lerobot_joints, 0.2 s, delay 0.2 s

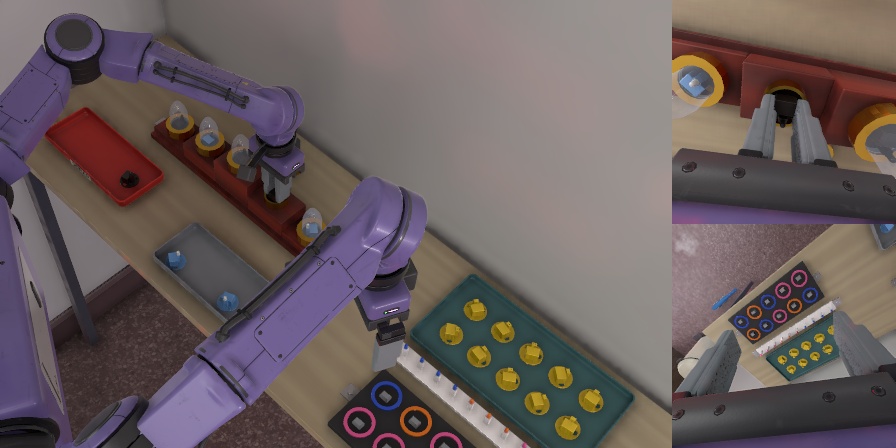R joints 152 22 42 67 10 -126 70, 519 -212 415, 0 0 -100, 0 100 0, 94. L joints 110 48 60 88 -49 -91 88, 559 283 83, 0 0 -100, -45 90 0, 20. Torso joints 735. Base. Camera 260 -685 1323, 24 55 -80, 94 -35 5
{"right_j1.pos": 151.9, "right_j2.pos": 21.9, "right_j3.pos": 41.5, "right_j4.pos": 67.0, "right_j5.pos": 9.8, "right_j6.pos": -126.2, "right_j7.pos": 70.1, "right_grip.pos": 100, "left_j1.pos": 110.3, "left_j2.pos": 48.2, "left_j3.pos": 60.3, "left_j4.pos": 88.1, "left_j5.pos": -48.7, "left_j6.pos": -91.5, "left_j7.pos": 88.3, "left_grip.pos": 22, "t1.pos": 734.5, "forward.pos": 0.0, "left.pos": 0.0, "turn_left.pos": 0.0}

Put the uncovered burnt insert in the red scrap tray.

{"right_j1.pos": 152.0, "right_j2.pos": 22.0, "right_j3.pos": 41.5, "right_j4.pos": 67.2, "right_j5.pos": 9.8, "right_j6.pos": -126.2, "right_j7.pos": 70.1, "right_grip.pos": 100, "left_j1.pos": 113.1, "left_j2.pos": 48.6, "left_j3.pos": 60.1, "left_j4.pos": 88.6, "left_j5.pos": -46.4, "left_j6.pos": -94.0, "left_j7.pos": 89.2, "left_grip.pos": 13, "t1.pos": 734.4, "forward.pos": 0.0, "left.pos": 0.0, "turn_left.pos": 0.0}
